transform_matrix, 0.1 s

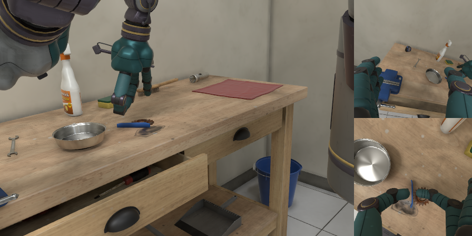R 718 310 60, 25 10 -96, 61 -79 7, 17, tips 0 -24 208, 37 165 206, 0 21 211, -37 164 206. L 497 718 271, 93 -3 -37, 7 -96 27, 202, tips 0 120 232, 37 -117 234, 0 -117 234, -37 -117 234. Camera -156 893 350, 70 -65 -30, -69 -72 -5
right matrix: 0.755 0.607 0.248 0.718 0.603 -0.791 0.104 0.310 0.260 0.071 -0.963 0.060; gripper: 0.017; thumb: 0.000 -0.024 0.208; index: 0.037 0.165 0.206; middle: 0.000 0.021 0.211; ring: -0.037 0.164 0.206
left matrix: 0.359 0.075 0.930 0.497 0.280 -0.960 -0.031 0.718 0.890 0.272 -0.366 0.271; gripper: 0.202; thumb: 0.000 0.120 0.232; index: 0.037 -0.117 0.234; middle: 0.000 -0.117 0.234; ring: -0.037 -0.117 0.234

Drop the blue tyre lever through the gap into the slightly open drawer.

right matrix: 0.755 0.607 0.249 0.722 0.602 -0.792 0.105 0.311 0.261 0.070 -0.963 0.039; ring: -0.037 0.165 0.206
left matrix: 0.359 0.075 0.930 0.498 0.279 -0.960 -0.031 0.718 0.891 0.271 -0.365 0.271
